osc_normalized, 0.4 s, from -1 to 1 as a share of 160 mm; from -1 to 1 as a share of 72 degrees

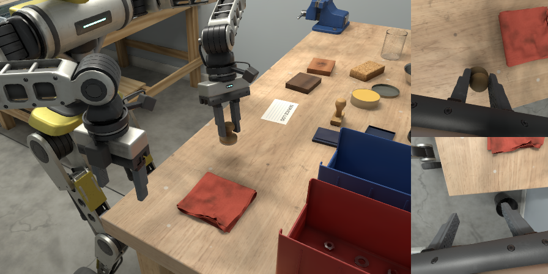R 457 -297 133, 0 0 -100, 99 13 0, 75. L 499 11 87, 25 -18 -95, -43 -90 6, 30. Camera 850 -600 569, -46 67 -58, 84 55 -3

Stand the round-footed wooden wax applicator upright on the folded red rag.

[-0.170, -0.127, 0.097, 0.003, -0.003, 0.049, -0.36, 0.216, -0.537, 0.011, 0.000, 0.000, 0.000, 0.54]
